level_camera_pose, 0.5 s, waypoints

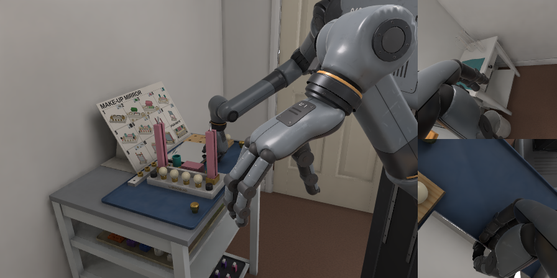R -22 533 1123, -64 70 31, 64 71 -31, 22, tips 17 27 124, 25 66 125, 6 64 124, -13 40 67. L 79 232 355, 0 100 0, 96 0 28, 96, tips 17 13 122, 29 -106 123, 6 -107 125, -18 -107 121. Camera 1346, -2 38 92, 100 4 0
R494633531436570531564571469022t500500500i500500500m500500500r500500500 L520558339500600500596500528096t500500500i500500500m500500500r500500500

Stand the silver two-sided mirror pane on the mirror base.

R492634532436570531563571469023m500503501
